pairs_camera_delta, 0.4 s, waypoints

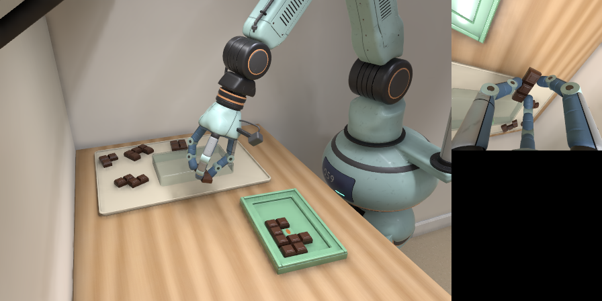R -47 41 736, -35 90 26, -87 -21 -45, 31, tips 0 -17 148, 22 15 147, -21 16 147. Base. Camera 484, 2 -88 -48

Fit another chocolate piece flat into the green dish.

position x=+70 y=+6 z=-8 rotation rx=-13.4 ry=+39.8 rz=+8.5 grip=-14 thumb thumb_x=+0 thumb_y=+14 thumb_z=-7 index index_x=-3 index_y=-10 index_z=-2 middle middle_x=+3 middle_y=-9 middle_z=-2 | base forward=+0 left=+0 turn_left=+0.0
